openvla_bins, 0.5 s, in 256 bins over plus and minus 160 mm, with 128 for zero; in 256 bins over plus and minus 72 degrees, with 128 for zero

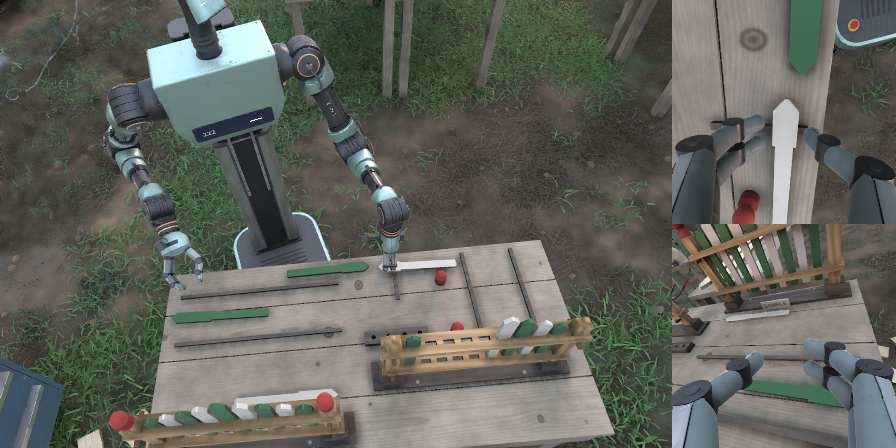R -421 165 1292, 40 91 -7, -91 41 11, 38, tips 0 -28 145, 12 27 146, -12 26 146. L 163 109 1425, 3 60 80, -5 -80 60, 37, tips 0 28 146, 12 -27 147, -12 -27 146. Base. Camera 1323, -8 -56 -82

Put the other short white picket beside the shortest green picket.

129 128 128 128 128 128 76 128 128 128 128 128 128 128 128 128 130 129 129 128 128 128 75 128 128 128 128 128 128 128 128 128 128 127 128
